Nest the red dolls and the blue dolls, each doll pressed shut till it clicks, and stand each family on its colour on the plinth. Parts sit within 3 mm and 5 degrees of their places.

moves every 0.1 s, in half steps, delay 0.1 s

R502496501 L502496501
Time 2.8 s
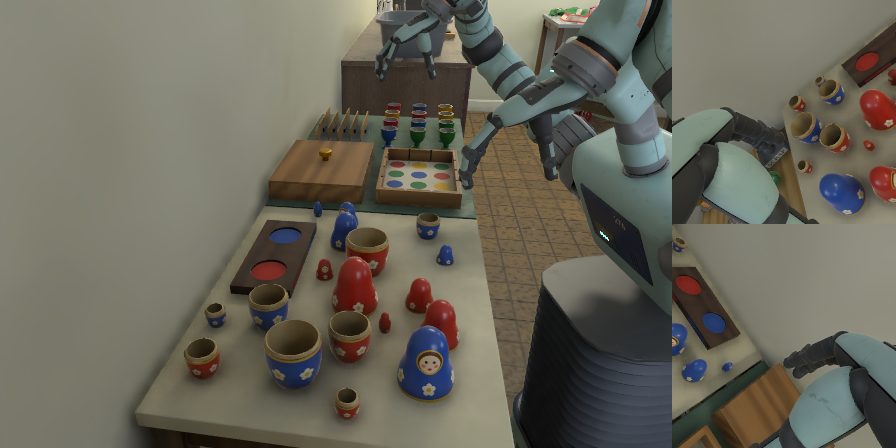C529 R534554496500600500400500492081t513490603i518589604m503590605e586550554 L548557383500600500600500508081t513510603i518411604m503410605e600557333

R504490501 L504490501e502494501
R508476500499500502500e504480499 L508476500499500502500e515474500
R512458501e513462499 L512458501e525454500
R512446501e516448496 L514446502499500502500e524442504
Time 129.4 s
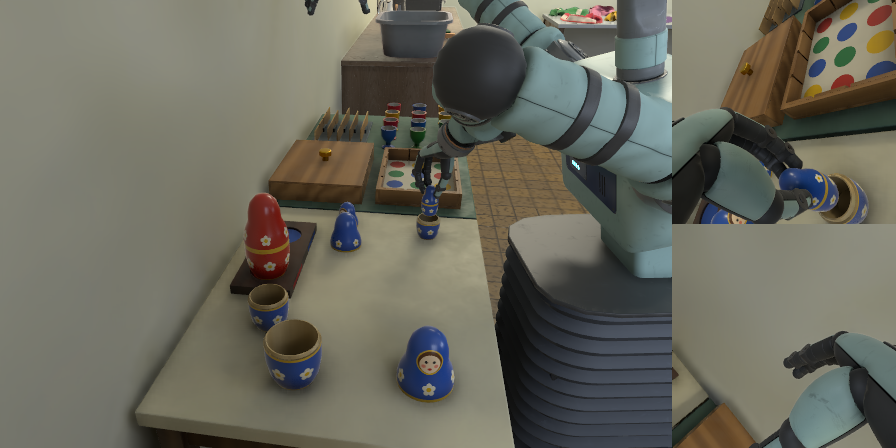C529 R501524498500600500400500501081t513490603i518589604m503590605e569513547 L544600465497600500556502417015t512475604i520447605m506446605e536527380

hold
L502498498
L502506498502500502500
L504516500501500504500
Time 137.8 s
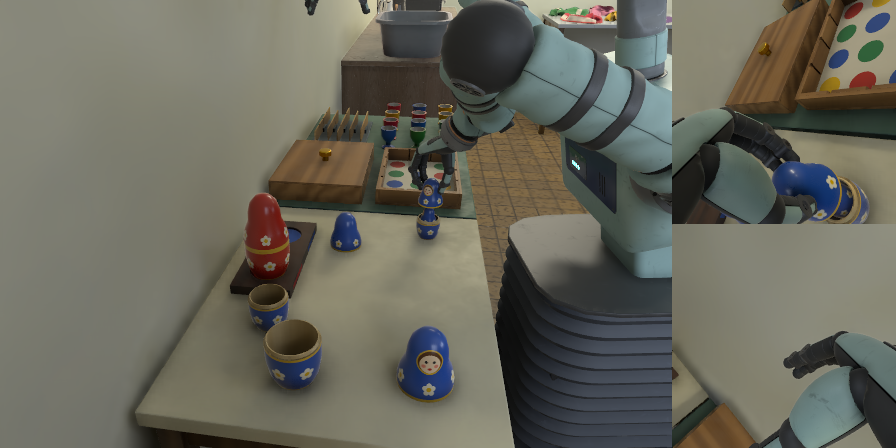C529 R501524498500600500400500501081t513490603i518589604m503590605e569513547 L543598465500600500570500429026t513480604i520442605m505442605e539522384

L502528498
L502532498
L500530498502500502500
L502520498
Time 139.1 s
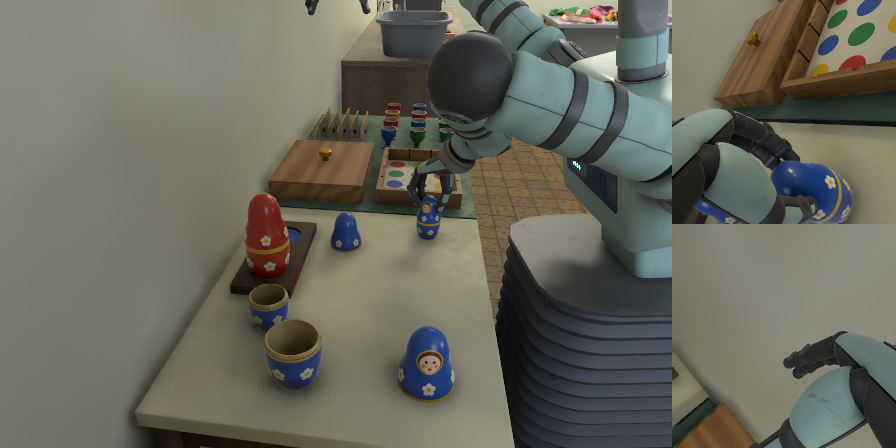C529 R501524498500600500400500501081t513490603i518589604m503590605e569513547 L543608465499600501570501429026t513481604i520443605m505442605e535530387

L501472494
L484456482
L466450466
L448458447
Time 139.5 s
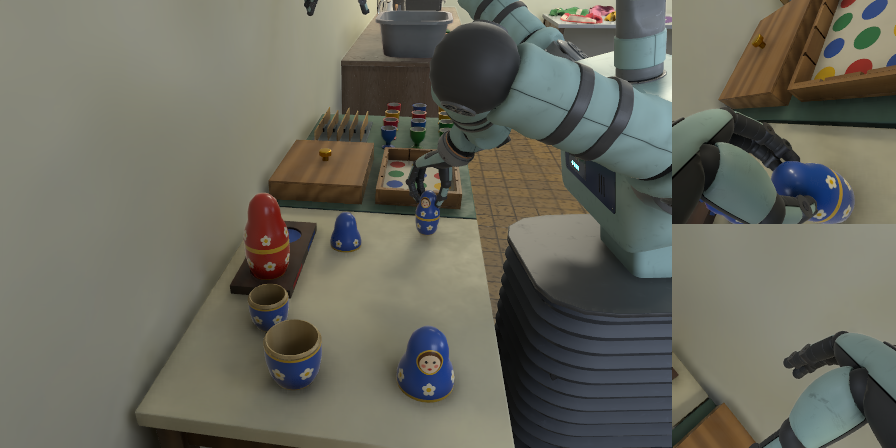C529 R501524498500600500400500501081t513490603i518589604m503590605e569513547 L542603464499600500570501429026t513481604i520442605m505442605e537526383

L433470435
L426480432
L426484432
L428486433
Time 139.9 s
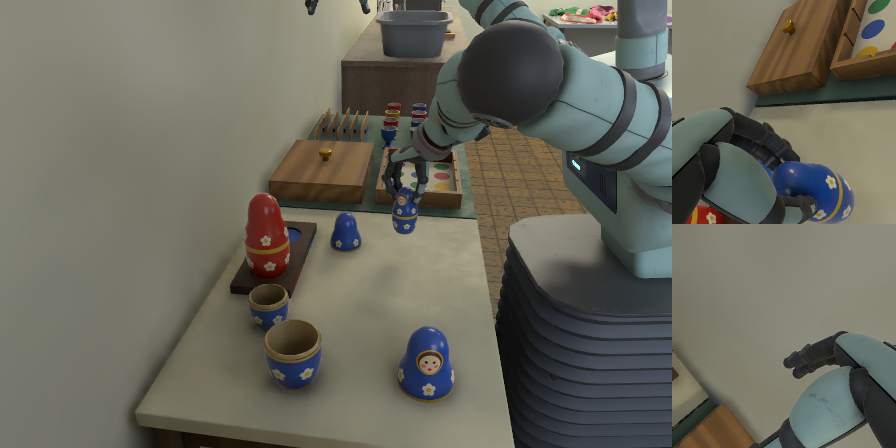C529 R501524497500600500400500501081t513490603i518589604m503590605e569513547 L525596449500600501570501429026t513481604i520442605m505442605e540525360

L428488433
L428488433e520506448
L428486433
L428486433
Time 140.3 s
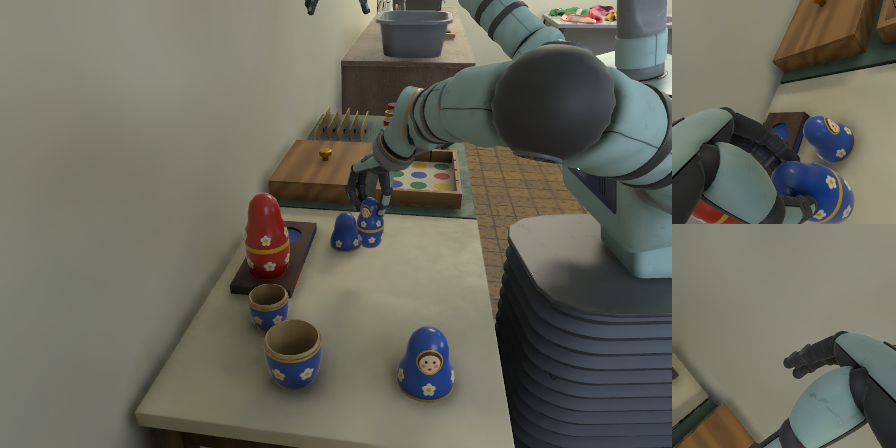C529 R501524497500600500400500501081t513490603i518589604m503590605e569513547 L511594436500600501570501429026t513481604i520442605m505442605e544526350

L428488433
L426486432
L427486435
L427488435
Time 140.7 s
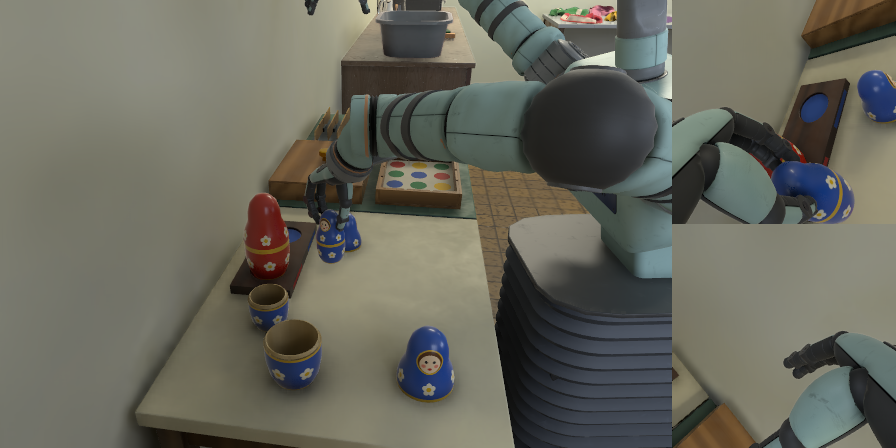C529 R501524497500600500400500501081t513490603i518589604m503590605e569513547 L494592421500600501570501429026t513481604i520442605m505442605e547530342

L429490435
L439492442
L451496454
L468502468
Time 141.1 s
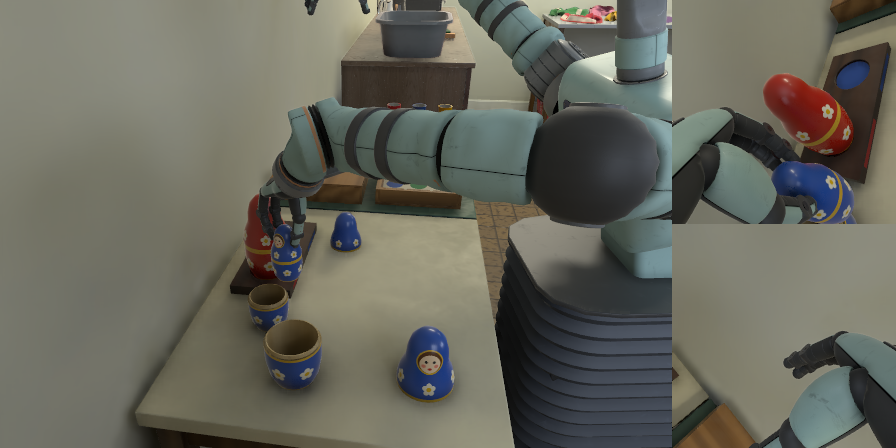C529 R501524497500600500400500501081t513490603i518589604m503590605e569513547 L478590407500600501570501429026t513481604i520442605m505442605e547535339

L480504479
L491504491
L498502498
hold
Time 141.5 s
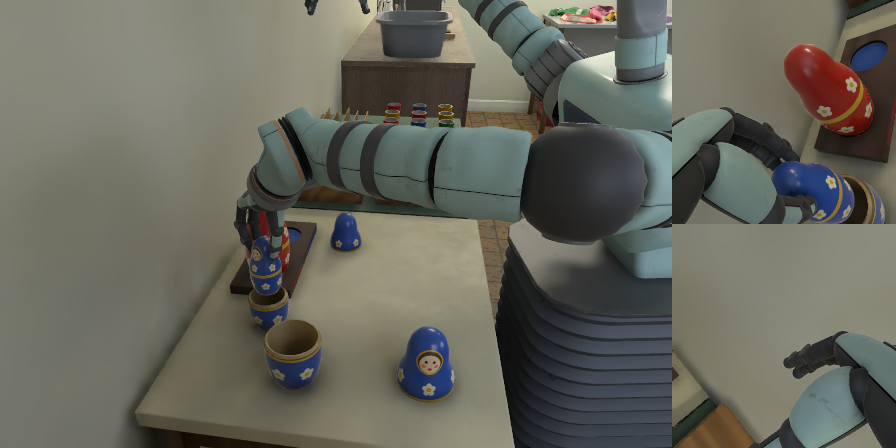C529 R501524497500600500400500501081t513490603i518589604m503590605e569513547 L472591402500600501570501429026t513481604i520442605m505442605e546539339

hold
hold
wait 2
L502496502
L502496502500502500500
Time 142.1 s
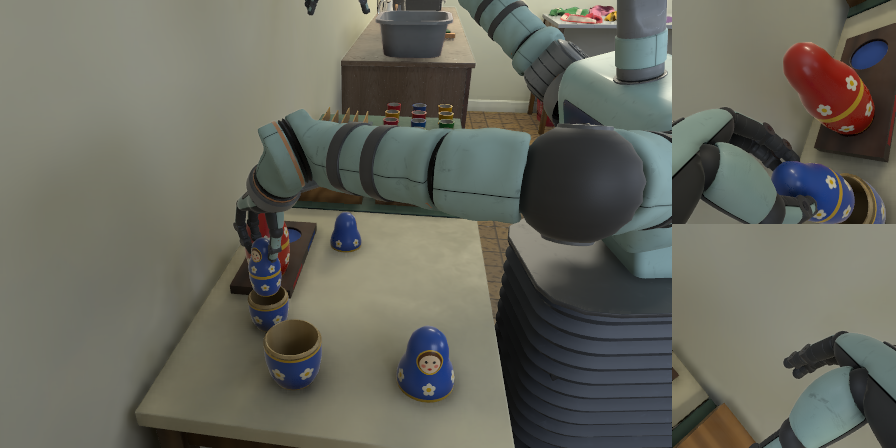C529 R501524497500600500400500501081t513490603i518589604m503590605e569513547 L472592402499600500570501429026t513481604i520442605m505442605e546539340

hold
hold
L506506499500500502500
L506516499
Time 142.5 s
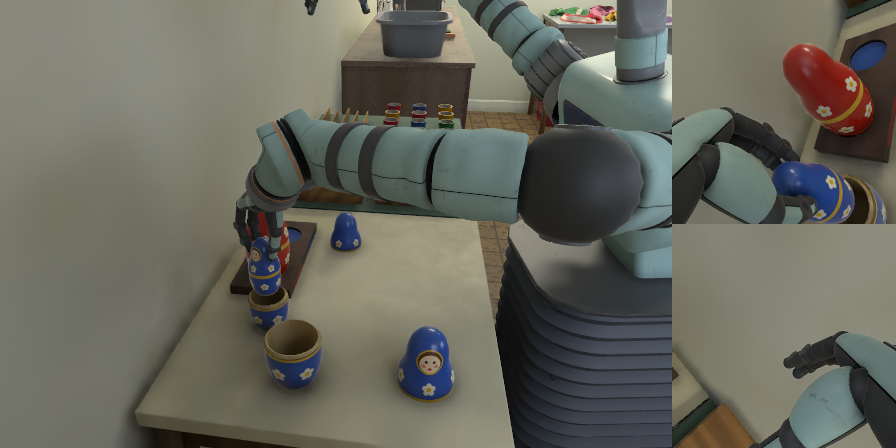C529 R501524497500600500400500501081t513490603i518589604m503590605e569513547 L473593402499600500570501428026t513481604i520442605m505442605e546539339

L504526499
L504534499e494516503
L502538500e493516505
L502538500e493516505
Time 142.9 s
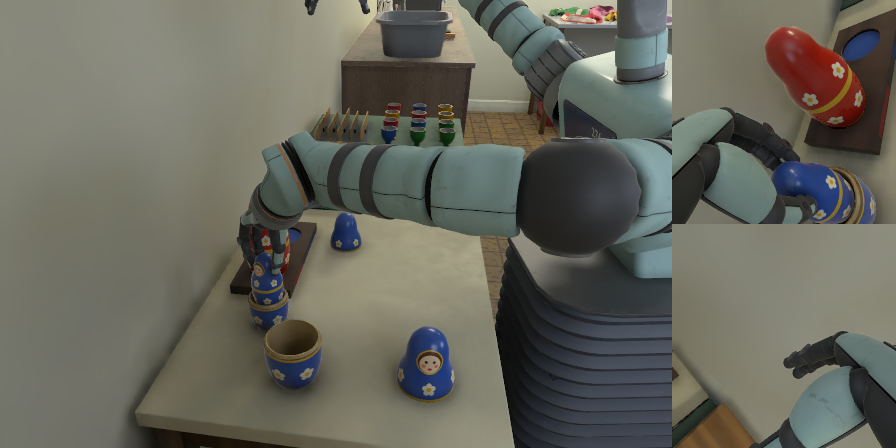C529 R501524497500600500400500501081t513490603i518589604m503590605e569513547 L473600402499600500570501428026t513481604i520442605m505442605e545542339

L502530500500500502500e494518503
L504520500e494516503
L504510500
L502506500
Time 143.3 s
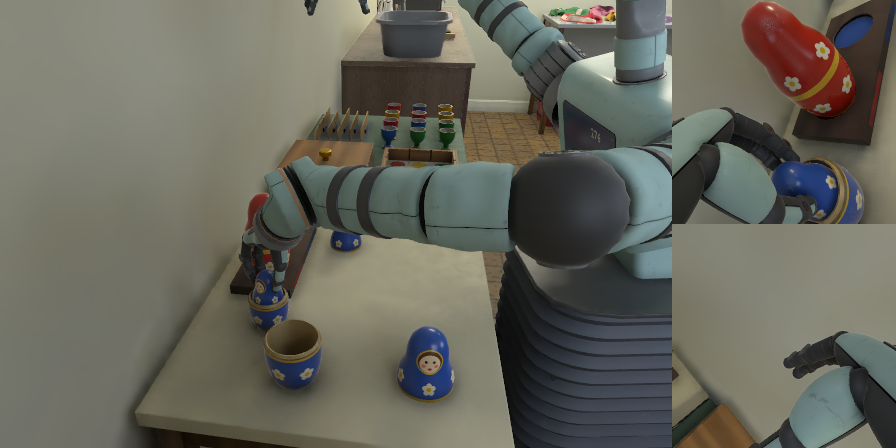C529 R501524497500600500400500501081t513490603i518589604m503590605e569513547 L473606402498600500570501428026t513481604i520442605m505442605e545544339

hold
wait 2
Lt500489498i500505499m500506498
Lt500496500i500502500m500502500
Lt500501500i500499500m500499500
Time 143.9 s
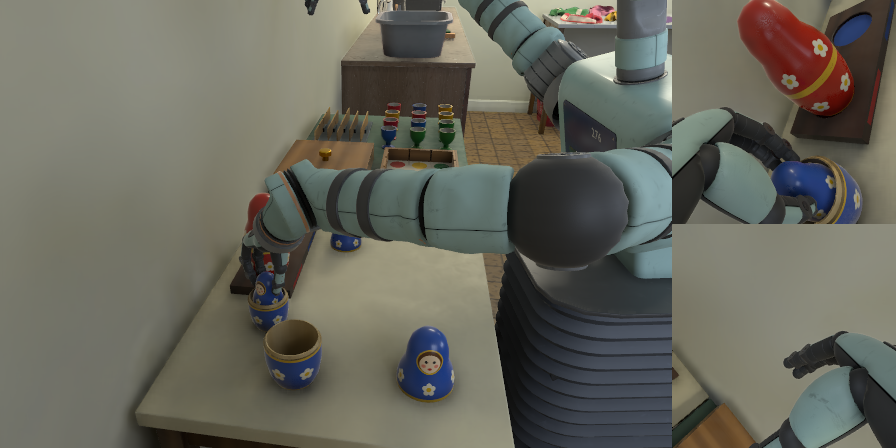C529 R501524497500600500400500501081t513490603i518589604m503590605e569513547 L473606402498600500570501428026t513481604i520442605m505442605e544544340

Lt500501500
Lt500501500i500498500m500498500
Lt500502500i500497500m500497500
Lt500504500i500495500m500495500
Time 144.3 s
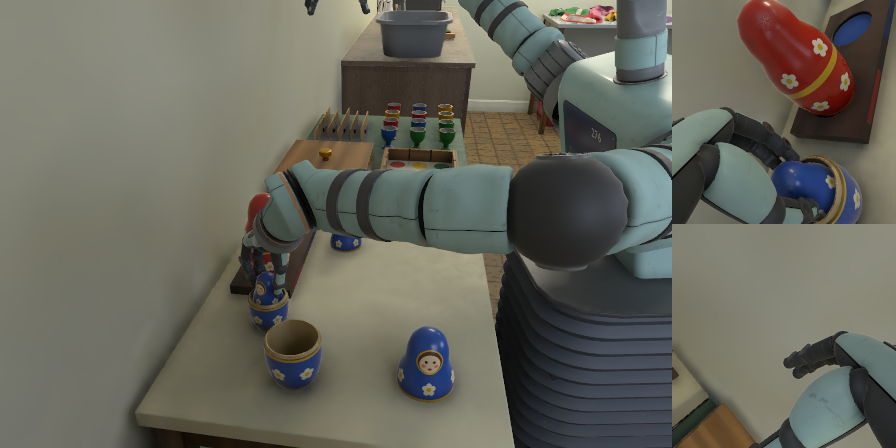C529 R501524497500600500400500501081t513490603i518589604m503590605e569513547 L473606402498600500570501428030t513483605i521441605m505440605e544544340

hold
Lt500502500
hold
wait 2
L504478499t500504500i499495500m500495500
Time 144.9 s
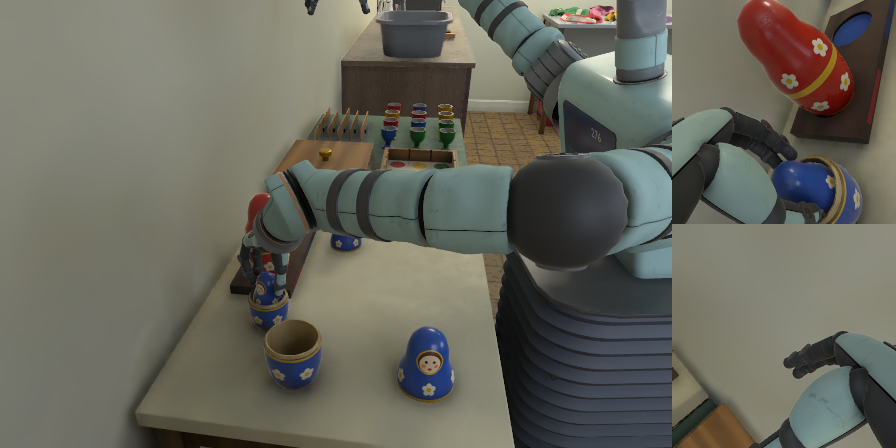C529 R501524497500600500400500501081t513490603i518589604m503590605e569513547 L473606402498600500570501428038t513486605i521436605m505436605e544544340

L504458500t500508500i499491500m500491500
L505438505
L509424509i500495500
L519420528
